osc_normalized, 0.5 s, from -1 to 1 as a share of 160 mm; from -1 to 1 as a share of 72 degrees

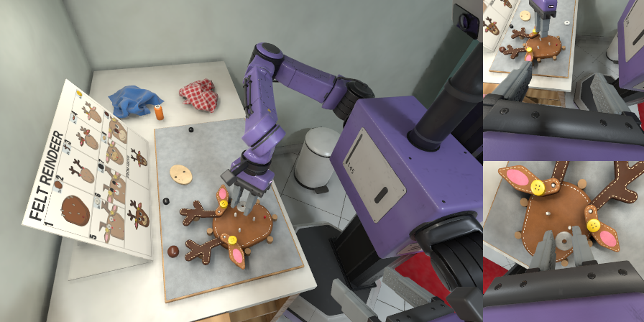R 447 -3 83, 21 22 -95, 74 -68 0, 29. L 303 254 239, 17 -81 -55, -98 -9 -18, 94. Base. Camera 539 332 661, -15 -63 -76, -98 17 6

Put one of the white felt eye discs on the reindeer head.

[0.075, 0.211, -0.086, 0.003, 0.001, -0.007, 0.59, 0.000, 0.000, 0.000, 0.000, 0.000, 0.000, -1.00, 0.000, 0.000, 0.000]
